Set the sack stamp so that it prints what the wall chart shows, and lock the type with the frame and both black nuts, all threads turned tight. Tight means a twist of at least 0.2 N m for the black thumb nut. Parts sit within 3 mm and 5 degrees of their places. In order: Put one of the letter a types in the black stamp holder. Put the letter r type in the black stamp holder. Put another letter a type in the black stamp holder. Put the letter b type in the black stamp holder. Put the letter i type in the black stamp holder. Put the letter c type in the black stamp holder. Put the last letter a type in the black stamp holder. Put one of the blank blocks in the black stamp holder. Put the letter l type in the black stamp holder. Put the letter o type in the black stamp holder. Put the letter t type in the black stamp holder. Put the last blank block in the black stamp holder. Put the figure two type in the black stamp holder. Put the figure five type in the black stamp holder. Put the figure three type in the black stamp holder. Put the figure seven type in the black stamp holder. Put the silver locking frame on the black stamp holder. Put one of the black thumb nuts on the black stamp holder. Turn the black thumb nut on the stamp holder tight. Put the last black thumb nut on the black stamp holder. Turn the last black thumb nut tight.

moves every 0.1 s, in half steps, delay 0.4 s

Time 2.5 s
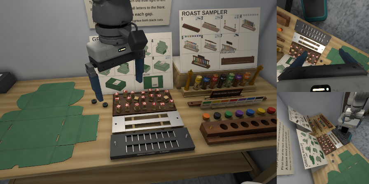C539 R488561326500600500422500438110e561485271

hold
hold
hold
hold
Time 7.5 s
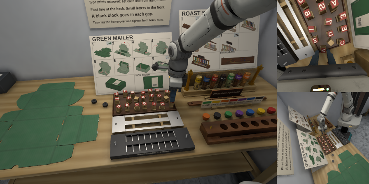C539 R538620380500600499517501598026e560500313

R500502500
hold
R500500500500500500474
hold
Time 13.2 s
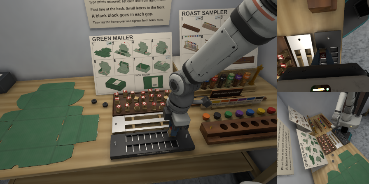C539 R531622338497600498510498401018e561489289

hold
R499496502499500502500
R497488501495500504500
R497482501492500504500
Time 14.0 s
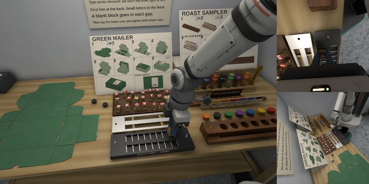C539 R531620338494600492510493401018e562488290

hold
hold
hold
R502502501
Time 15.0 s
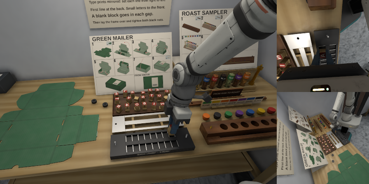C539 R531620338492599488510489401018e562489292

R505504503502500497500
R502506501506500494500
R499508502512498493500
R497508501513500492500
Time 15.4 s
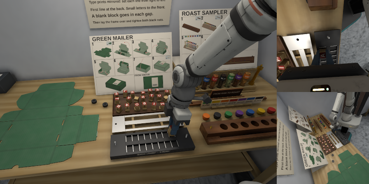C539 R532622338492599488510488401018e561490293

R497508501513500492500
R497510501512500493500
R497506501509500497500
R497502501
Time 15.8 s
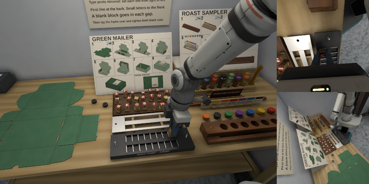C539 R532623338496600494510494401018e560489292

hold
hold
R500500500500500500500
hold
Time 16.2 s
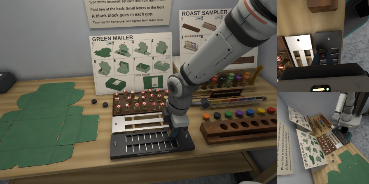C539 R532624338500600500510500401018e559489291

hold
hold
R500500500500500500510
R500500500500500500509
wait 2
R500496500
R500484500
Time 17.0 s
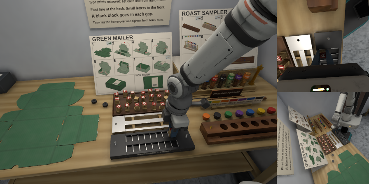C539 R532624338500600500510500401024e559489291

R497470501
R493458507500506500500
R487458520500514500500
R472472546500532500500
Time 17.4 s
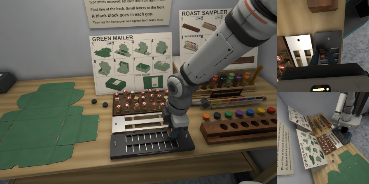C539 R532623338500600500510500401027e560489290

R454490572500550500500
R436500595500570500500
R427500608499584502500
R426498614499592502500
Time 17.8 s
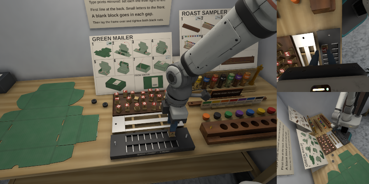C539 R528615343500600500499500400027e561488287

R426500617500594500500
R425500616500594500500
R424500613502592501500
R431502606502584501500
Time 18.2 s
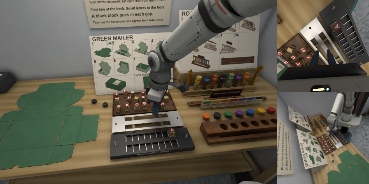C539 R514615364499600499444499417027e551496303

R440506592502570501500
R457512568502548501500
R473514540502528501500
R489510517502512501500
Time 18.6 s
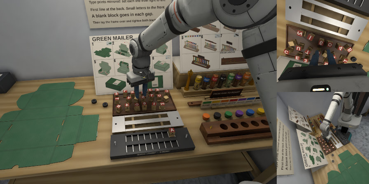C539 R499615387499600499405499468027e541510318

R497502505
R502500501500500500500
hold
hold
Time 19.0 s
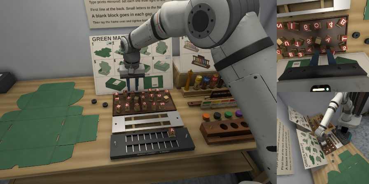C539 R492618397499600499400499492027e537518325

R500498500
hold
hold
R499522497501498498500
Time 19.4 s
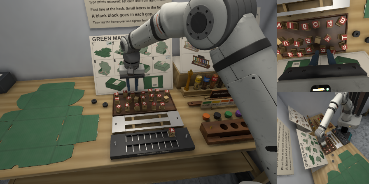C539 R492618398499600499400499492027e537519326

R499542497501496498500
R498542499
R500528500
hold
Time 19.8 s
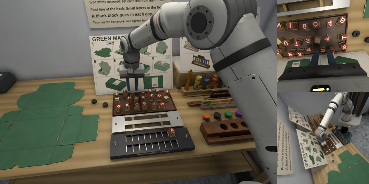C539 R492619397499600500400499492027e536519326

R500504500
hold
R500500500500500500473
hold
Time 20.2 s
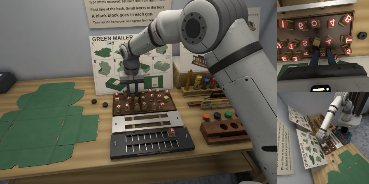C539 R492626397500600500400500491027e535522327

hold
hold
hold
hold
hold
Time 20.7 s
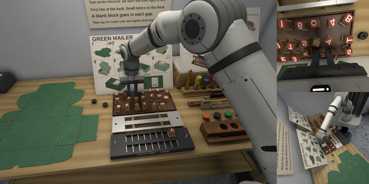C539 R492626397500600500400500491018e535522327

hold
R500484500
R501466498
R501444498
R503434495500504500500
R513446477499514502500
R526468455499530502500
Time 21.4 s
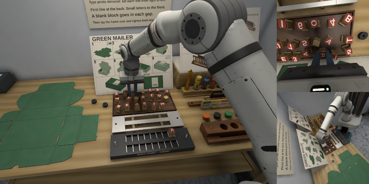C539 R492624398500600500400500491018e536520327

R540488426496552502500
R552496405493570503500
R560500389490582501500
R565500382488590499500
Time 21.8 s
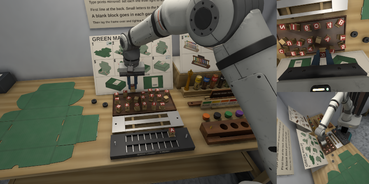C539 R494613394499600500400499498018e539512321

R566500380488592499500
R566500380487592498500
R564500384487590498500
R559500390488582497500
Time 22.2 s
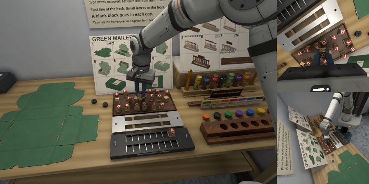C539 R505612374497600496412499548018e548499307

R549500410491564496500
R536506432491546496500
R520522463494526498500
R507534486497512498500
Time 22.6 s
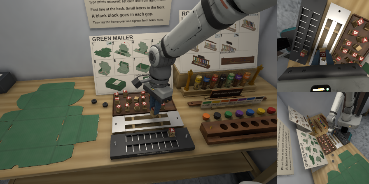C539 R518612349493599491461505592018e558490292

R501532498
R500524500500500500500
R500512500
hold
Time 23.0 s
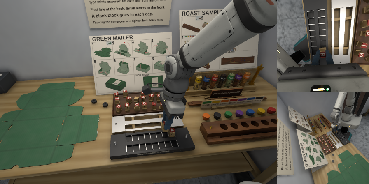C539 R525615337492599488489511599018e561488289

R500500500
hold
hold
hold
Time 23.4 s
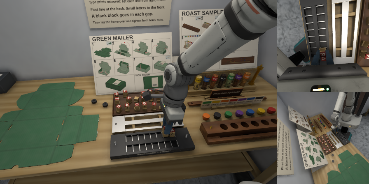C539 R525619337492599488490511599018e559489291

R502502501
R502506501
R502510501
R502508501
R502506501
R505506503
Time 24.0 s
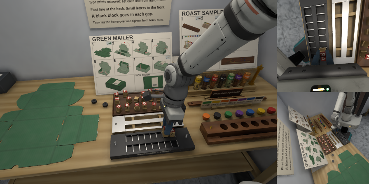C539 R525620337492599488489511599018e559489292

R505508503501500498500
R503510502507500497500
R500510500511500495500
R498508499512500493500
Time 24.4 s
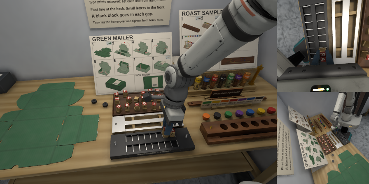C539 R525621337492599488490511599018e559490293

R498510499511500491500
R498510499511500491500
R498508499511500495500
hold
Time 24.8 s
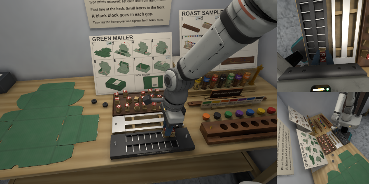C539 R526623337495600494490506599018e558490292

R498506499500500500500
hold
hold
R498498499496500502500
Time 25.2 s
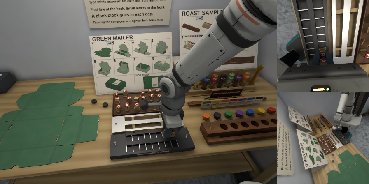C539 R526623337499600501490499599018e557489290

R498488499492500504500
R500478500488500507500
R497474501486500510500
R497484501486500510500
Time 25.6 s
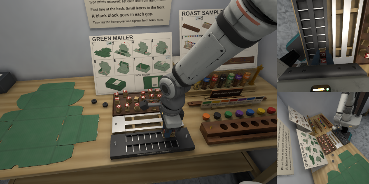C539 R525623337499600500490500600018e557490290

R498494499490500508500
R500498500
hold
hold
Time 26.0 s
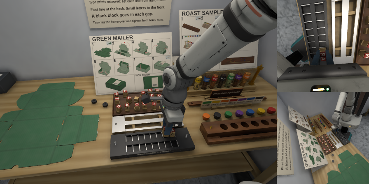C539 R525619337493599491490509599018e559489290

R500500500
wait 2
R502502501
R502506501498500499500
R503510502
R502510501
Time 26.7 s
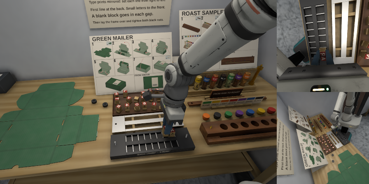C539 R525619337492599489490510599018e559489291

R502506501
R503504502
R505506503501500498500
R503508502505500496500
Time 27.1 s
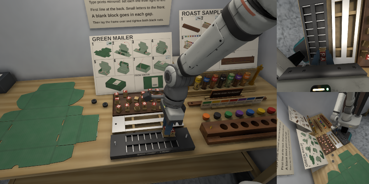C539 R525621338492599488490511599018e559490293

R500510500509500494500
R500510500512500493500
R500512500513500492500
R500512500513500492500
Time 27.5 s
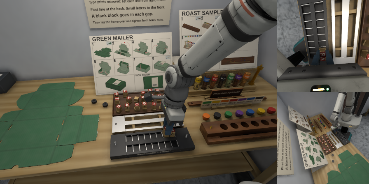C539 R526621338493599489490510599018e559490293

R500508500512500493500
hold
hold
hold
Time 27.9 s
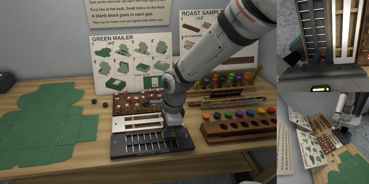C539 R526623337498600498490502599018e557490291

R500498500497500501500
R500488500493500503500
R497478501488500507500
R498474499486500510500
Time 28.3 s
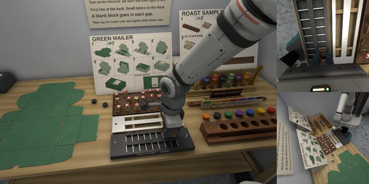C539 R526623337499600500490500599018e557489290

R498484499486500510500
R498494499490500508500
hold
hold
